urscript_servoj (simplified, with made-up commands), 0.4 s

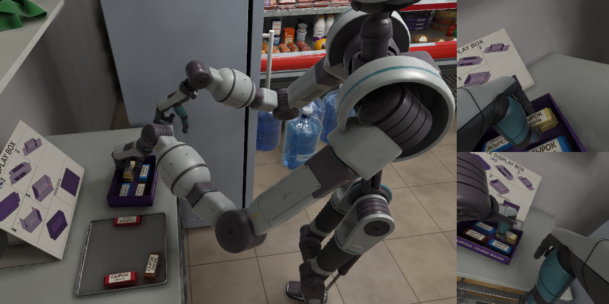R joints 34 27 -20 113 27 -88 27, 671 -175 140, -2 10 -99, 100 8 -1, 56, tips 22 6 153, 21 110 155, 9 54 93. L joints 49 13 -47 84 5 -70 60, 812 -26 44, 16 -14 -98, -97 -18 -14, 15, tips 22 -33 153, 23 -82 155, 9 -55 83. Torso joints 556. Base. Camera 276 881 948, 12 -75 -65, -99 -15 -1
right: servoj([0.6017, 0.4711, -0.3474, 1.9684, 0.4759, -1.5405, 0.4679])
right: rq_move(135)
right: set_thumb([0.022, 0.006, 0.153])
right: set_index([0.021, 0.110, 0.155])
right: set_middle([0.009, 0.054, 0.093])
left: servoj([0.8562, 0.2308, -0.8164, 1.4676, 0.0833, -1.2201, 1.0444])
left: rq_move(224)
left: set_thumb([0.022, -0.033, 0.153])
left: set_index([0.023, -0.082, 0.155])
left: set_middle([0.009, -0.055, 0.083])
set_torso([0.556])
set_base([0.000, 0.000, 0.0000])

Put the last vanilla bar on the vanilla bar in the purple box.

right: rq_move(136)
right: set_index([0.021, 0.111, 0.155])
right: set_middle([0.008, 0.054, 0.093])
left: servoj([0.8667, 0.2380, -0.7964, 1.5338, 0.0918, -1.2954, 1.0378])
left: rq_move(207)
left: set_thumb([0.021, -0.027, 0.153])
left: set_index([0.022, -0.088, 0.155])
left: set_middle([0.009, -0.055, 0.085])
set_base([0.000, 0.000, -0.0001])
